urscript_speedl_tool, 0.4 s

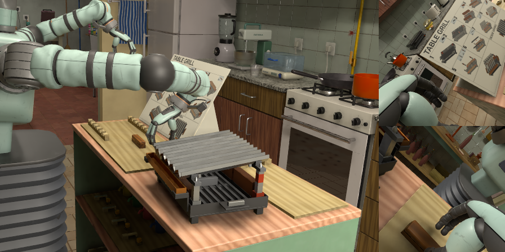R -62 408 1264, 0 100 1, -95 0 -30, 31, tips 13 18 104, 18 61 105, 4 61 105. L -255 223 1798, 0 100 -1, -100 0 -2, 40, tips 13 -13 104, 18 -65 105, 3 -66 105. Base. Camera 1340, 1 27 96, 100 -4 0

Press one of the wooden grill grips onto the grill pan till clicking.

speedl(in_tool([0.000, 0.003, 0.018, 0.01, 0.02, 0.00]), a=5) # right
rq_move(159) # right
set_thumb([0.000, 0.000, 0.000]) # right
set_index([0.000, 0.000, 0.000]) # right
set_middle([0.000, 0.000, 0.000]) # right
speedl(in_tool([0.000, 0.000, 0.000, 0.00, 0.00, 0.00]), a=5) # left
rq_move(129) # left
set_thumb([0.000, 0.000, 0.000]) # left
set_index([0.000, 0.000, 0.000]) # left
set_middle([0.000, 0.000, 0.000]) # left
set_base([0.000, 0.000, 0.000])
